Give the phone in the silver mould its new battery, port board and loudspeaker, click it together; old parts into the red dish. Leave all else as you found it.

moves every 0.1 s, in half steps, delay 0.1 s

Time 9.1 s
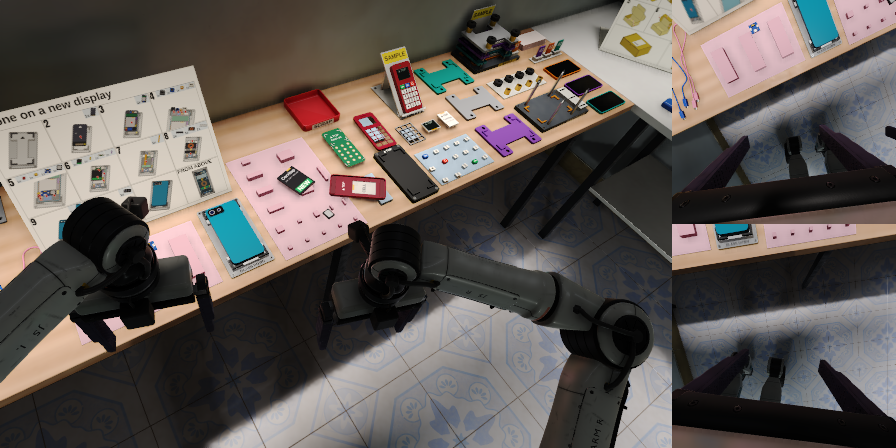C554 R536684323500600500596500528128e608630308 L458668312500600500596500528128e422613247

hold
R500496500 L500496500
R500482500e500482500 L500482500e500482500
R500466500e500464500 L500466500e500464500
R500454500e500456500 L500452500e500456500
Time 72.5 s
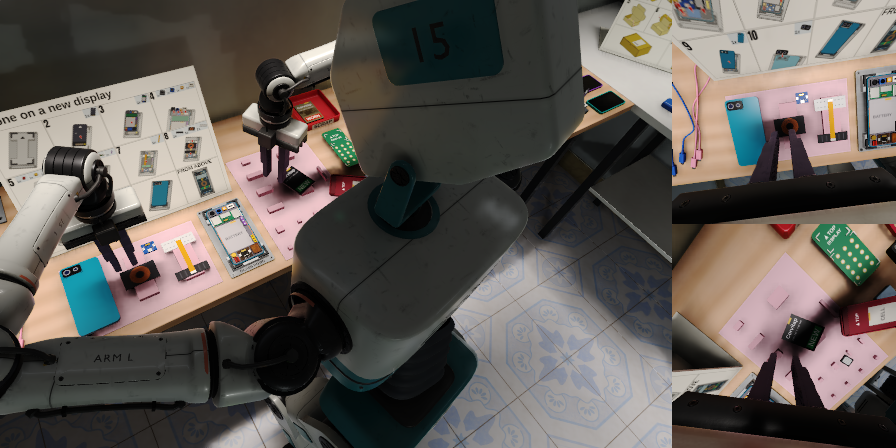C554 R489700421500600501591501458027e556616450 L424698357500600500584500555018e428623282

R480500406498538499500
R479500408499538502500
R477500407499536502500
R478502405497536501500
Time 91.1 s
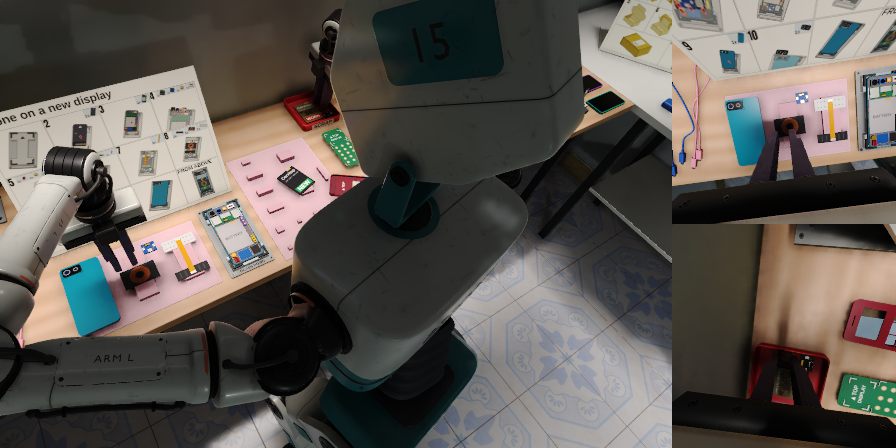C554 R514713506492599511554514417023e582630460 L424698357500600500584500555018e428623282

R500502500500500500506
hold
hold
hold
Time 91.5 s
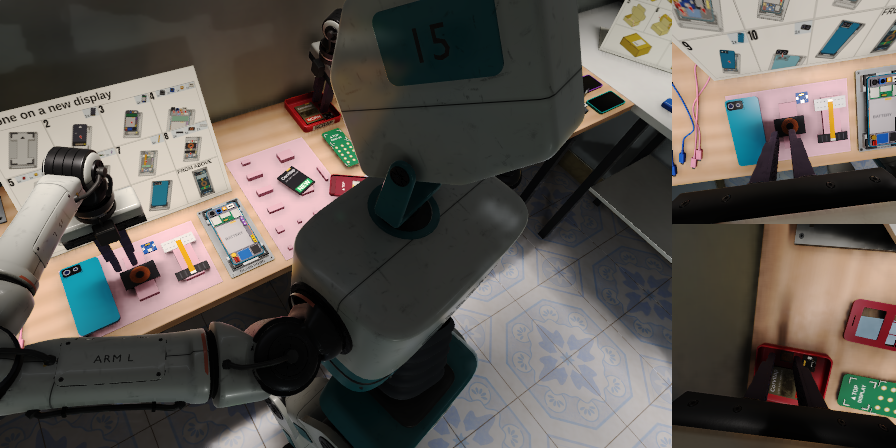C554 R514713506492599511554514417030e582630460 L424698357500600500584500555018e428623282

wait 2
R500498500
R500490500e501490498
R500478500e501486498
R499470497e503482497
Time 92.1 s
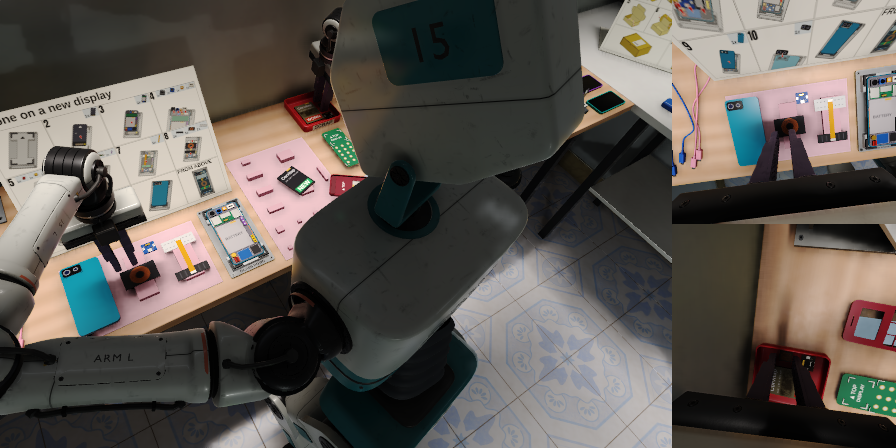C554 R514711506492599511554514417029e582629460 L424698357500600500584500555018e428623282

R503470479
R505472459
R507480429499496497500
R508490407497494497500
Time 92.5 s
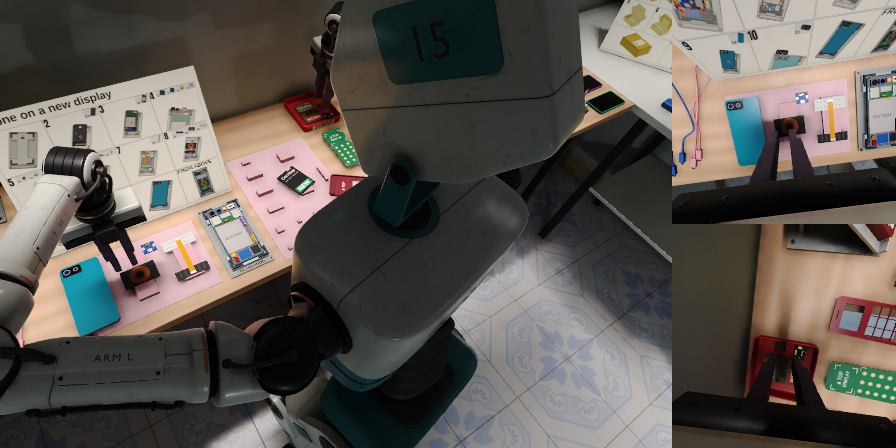C554 R515705500492599512554514417029e585625459 L424698357500600500584500555018e428623282

R510496397495494496500
R510498393495492498500
R510500393495492498500
R510500393495494496500e513486495
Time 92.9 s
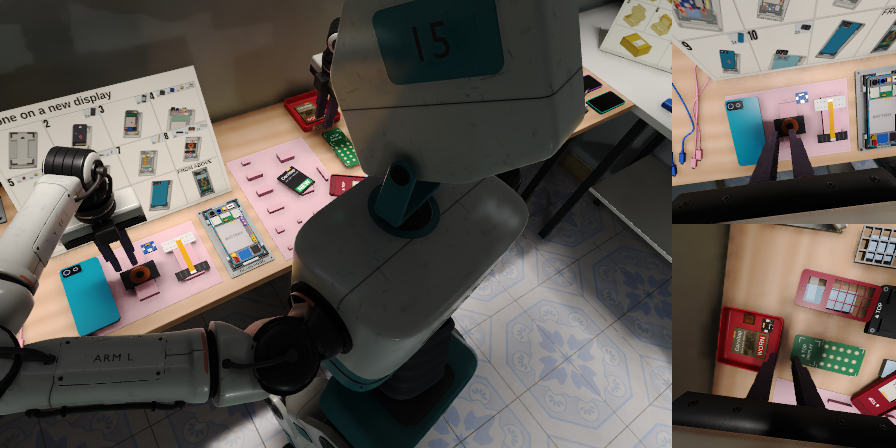C554 R517704477494599509559511420029e593622458 L424698357500600500584500555018e428623282

R510500393493494495500e502484495
R510500393493492495500e497488497
R510502393495492498500e493488497
R510500393495494498500e486484496
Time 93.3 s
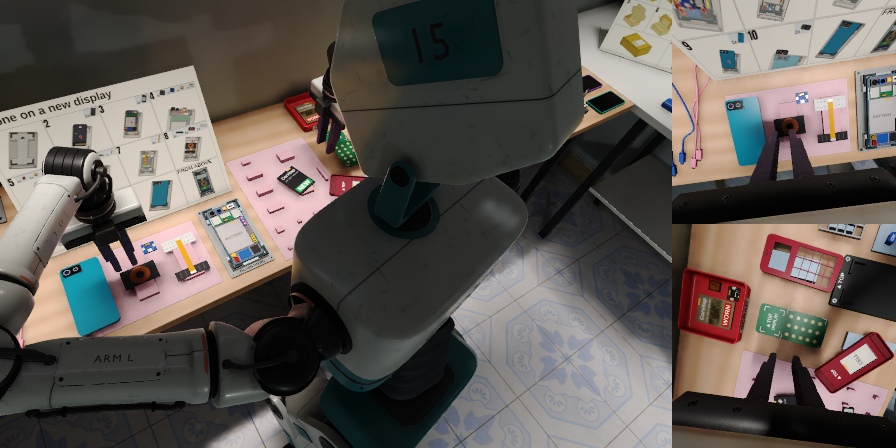C554 R519704454496600506564507423029e594619457 L424698357500600500584500555018e428623282

R510500393495494496500
R508500392495492496500
R510502393495492498500
R511504396493494497500
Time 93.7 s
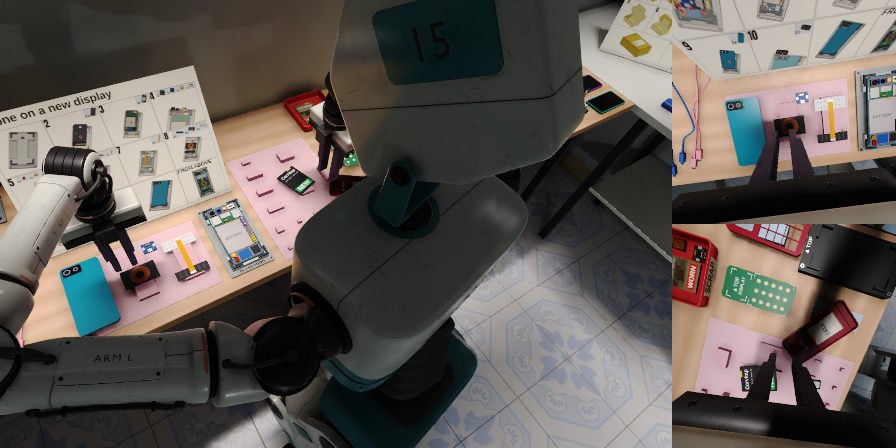C554 R521704430499600503568503426029e589615456 L424698357500600500584500555018e428623282

R510514404495496498500e449486493
R508524418496496498500e447490492
R505526450
R502524477
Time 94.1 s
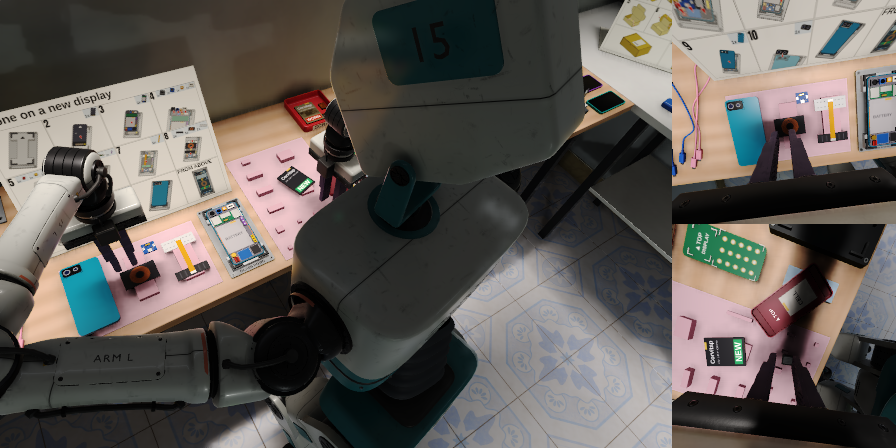C554 R523708411500600501570501429029e578613455 L424698357500600500584500555018e428623282

R501514492
hold
hold
hold
hold
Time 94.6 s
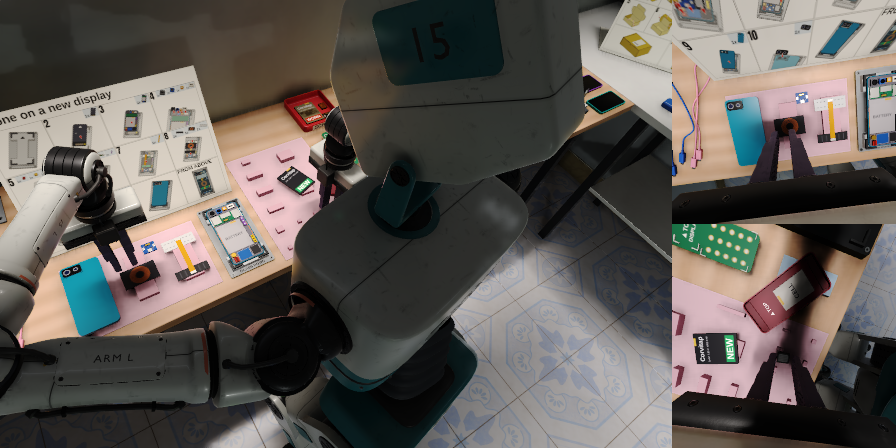C554 R523710409500600500570500429029e575614455 L424698357500600500584500555018e428623282

hold
R497500501
hold
R499502502
hold
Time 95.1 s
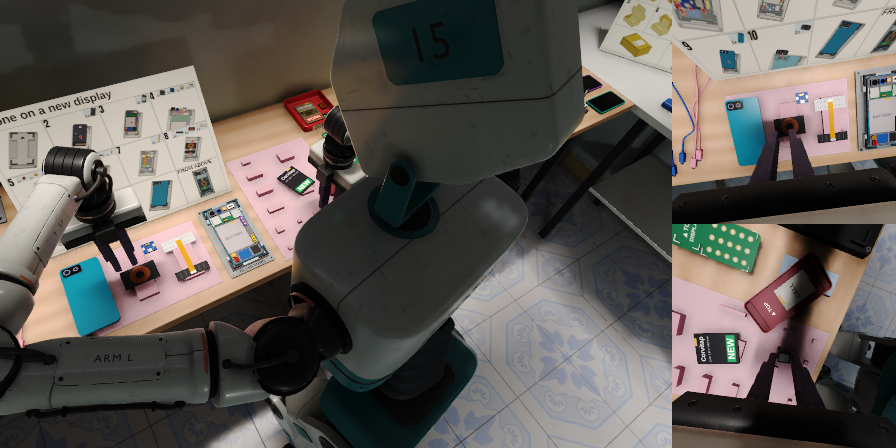C554 R523710409500600500570500429029e575614455 L424698357500600500584500555018e428623282

hold
R502506501
R502514501500502500500
R502514501
